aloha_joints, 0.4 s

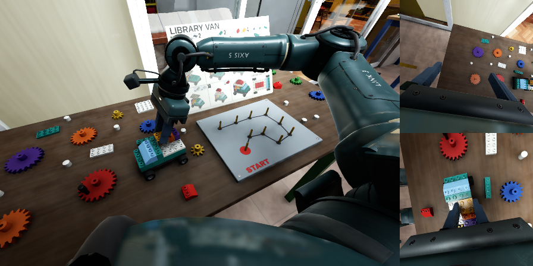R joints 97 42 -91 111 -75 71 -27, 415 -71 87, -2 37 -93, 100 8 1, 30. L joints 16 105 29 112 107 -94 28, 369 401 340, 56 1 -83, 0 -100 -1, 110. Torso joints 229. Base. Head -26 46. Camera 102 -35 399, 63 -30 -72, -44 -90 0
[0.279, 1.840, 0.509, 1.948, 1.866, -1.642, 0.492, 1.00, 1.687, 0.730, -1.596, 1.931, -1.306, 1.245, -0.476, 0.28, 0.229, 0.000, 0.000, 0.000, -0.451, 0.800]

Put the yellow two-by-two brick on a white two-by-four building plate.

[0.280, 1.840, 0.509, 1.948, 1.866, -1.642, 0.492, 1.00, 1.680, 0.734, -1.601, 1.941, -1.317, 1.236, -0.471, 0.18, 0.229, 0.000, 0.000, 0.000, -0.449, 0.800]
